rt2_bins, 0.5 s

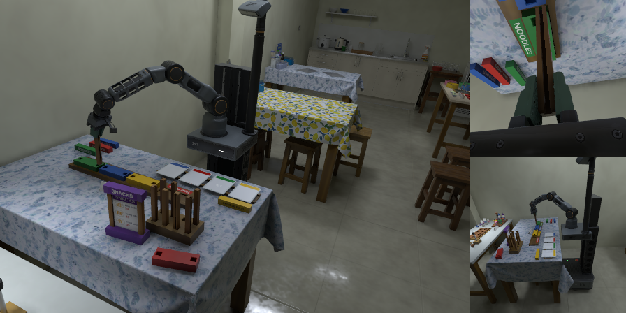R 558 -360 227, -1 -37 -93, 100 0 -1, 17. Base. Camera 1620 806 839, -83 -36 -42, -43 90 8

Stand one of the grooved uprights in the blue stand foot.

0 114 142 120 129 126 131 255 128 128 128
